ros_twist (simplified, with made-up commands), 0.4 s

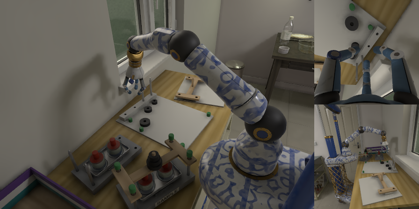R 658 -166 198, 15 -2 -99, 98 -13 15, 38, tips 0 -27 147, 23 14 146, -24 14 146. Base. Camera 103 564 744, 41 -70 -58, -88 -47 -5

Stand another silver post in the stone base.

twist: {linear: {x: 0.000, y: -0.001, z: 0.000}, angular: {x: 0.00, y: 0.00, z: 0.00}}
gripper: {position: 0.038}
thumb: {thumb_x: 0.000, thumb_y: 0.000, thumb_z: 0.000}
index: {index_x: 0.000, index_y: 0.000, index_z: 0.000}
middle: {middle_x: 0.000, middle_y: 0.000, middle_z: 0.000}
cmd_vel: {linear: {x: 0.003, y: -0.185}, angular: {z: 0.000}}
